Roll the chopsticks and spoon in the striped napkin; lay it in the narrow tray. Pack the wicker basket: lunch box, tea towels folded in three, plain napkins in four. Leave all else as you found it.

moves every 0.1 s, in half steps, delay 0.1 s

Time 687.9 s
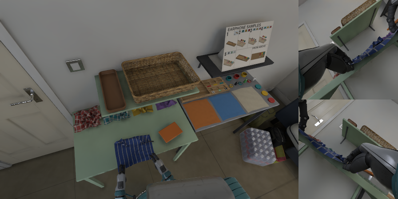C555 R521774318454555570474416548001t515540624i521555626m504556626e612738250 L472774301494554584508584446000t515461625i521447626m504446626e469734186

Rt500505500i500494499m500493499 Lt500493499i500506498m500507499
R500502500t500505500i500494499 Li500505499m500504498
Rt500506499i500493498m500498498 Lt501490496i499509497m501506497
Ri500496499m500495498
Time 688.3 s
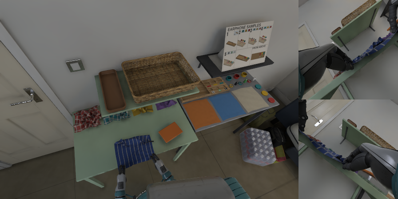C555 R521774318454555570474416548000t515540626i521553626m504554627e612738249 L472774300494554584508584447000t515459626i522448626m503447627e469733186

Rt501516494i499489496m501492496 Lt501489496i499509497m501506497
Rt503526489i498482492m501488495 Lt502487496i499509497m500506497
Rt504530485i497479490m501486493 Lt502486496i499510497m500506497
Lt502485495i499510496m500507497
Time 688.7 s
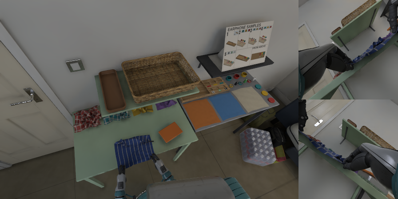C555 R521774318454555570474416548000t514543625i520552626m504553626e612738249 L472774300494554584508584447000t514460625i522449626m504448627e469734186

Rt504524489i499482492m500489495 Lt502484495i498511496
Rt503519492i498486494m501491496 Lt502483494i498512495m501507496
Rt502514495i498489496m501493497 Lt502482493m501508496
Rt502510497i499492497m501495498 Lt503481493i498514494
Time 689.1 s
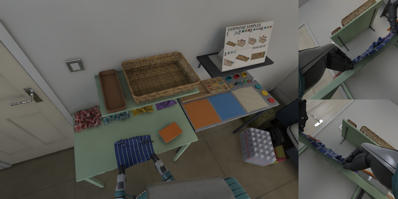C555 R521774318454554570474416548000t514543624i522552626m504552626e612738249 L472774300494554584508584447000t514459625i522449626m504448626e469734186

Rt502507498i499493498 Lt502481493
Lt502480493i497515494m500508496
R498502502496500500500 L500502500496500498500t503479492i498516493m501509496
R498492504494500498500e498498484 L498494504494500498500t504478491i500518492m501509495
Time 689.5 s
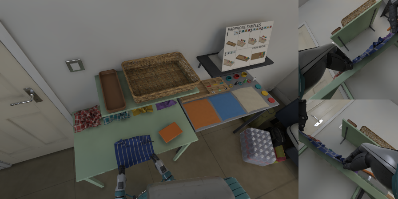C555 R521774318454555570474416548000t514542625i521552626m504552627e612738249 L473774300494554584508584447000t512458625i518448626m503448626e469734186

R496482508492500494500 L498482508490500498500
R494470512490500494500t502509497 L496470512488500498500t503476490m500508496
R494468512488500494500t502510497i499492497 L496466512486500496500t503475490i496518492m500508496
R496472508490500494500t502511496i499491497m500495498 L496472510488500496500t503474489i496519492
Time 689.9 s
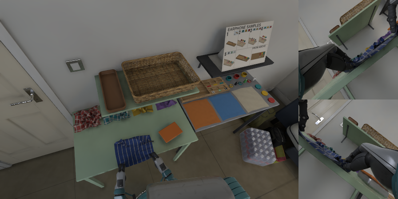C555 R521770320456561566471421553000t514542625i522552626m504551626e611738245 L472770302495560580509580440000t514458625i523449626m504450626e471733184

R498478506494500496500t502512495m500495497 L498480508492500498500t504473488i496520491m501509495
Rt502513495i499490496m501494497 L500490504t504472487
R500498502498500500500t502515495i498490496 Lt504471487i496520491
Rt503516494 Lt504470486i496521490m501509495
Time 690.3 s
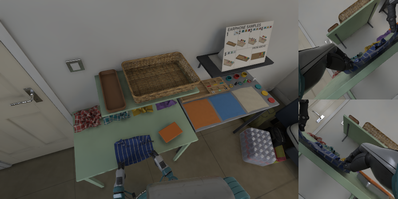C555 R520766321457564563469424557000t514542625i522551626m504551626e609737239 L472766303495564576510576436000t514458625i522450625m504451625e474732183

Rt503517494i498488495m500494497 Lt505469486m501510495
Lt505469485
Rt503518493i499487495m500493497
Rt503520492i499486494m500493496 Lm503509495
Rm501492496 Li496522489
